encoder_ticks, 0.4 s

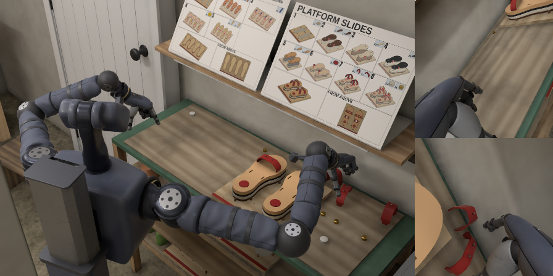R joints 118 93 -108 98 59 -64 9, 489 -628 885, 2 -42 -91, 99 -12 8, 96, tips 15 -12 123, 23 104 125, 6 106 125, -10 40 66, -21 39 59. L joints 85 47 -63 114 86 -77 16, 492 110 922, 0 0 -100, -64 77 0, 63, tips 15 6 124, 15 -100 125, 6 -43 74, -10 -41 66, -22 -39 60. Torso joints 507. Base. Camera -837 -717 1991, 74 32 -59, 39 -92 -1
3395,3105,822,3164,2719,1318,2151,96,15,-12,123,23,104,125,6,106,125,-10,40,66,-21,39,59,3018,2587,1326,3344,3030,1175,2231,63,15,6,124,15,-100,125,6,-43,74,-10,-41,66,-22,-39,60,507,0,0,2048

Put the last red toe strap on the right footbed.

3380,3060,810,3101,2755,1295,2157,96,16,-13,123,23,106,124,7,106,125,-10,40,66,-21,39,59,3012,2589,1323,3346,3024,1181,2231,63,15,7,124,15,-100,126,6,-44,74,-10,-41,66,-21,-39,60,511,0,0,2048
